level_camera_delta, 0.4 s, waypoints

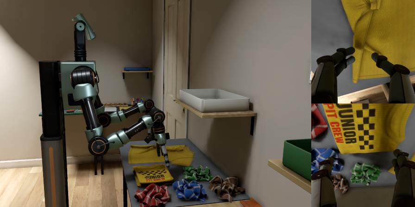R 47 539 1356, 17 99 5, -21 -1 98, 126, tips 0 -75 146, 12 74 147, -12 74 147. L -28 571 1809, 7 99 -10, -12 -9 -99, 36, tips 0 27 145, 12 -26 147, -12 -25 146. Base. Camera 1413, 0 18 98, 100 -1 0

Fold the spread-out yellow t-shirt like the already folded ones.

R500500500 L391523529510503508501t500500500m500500500 B500500500
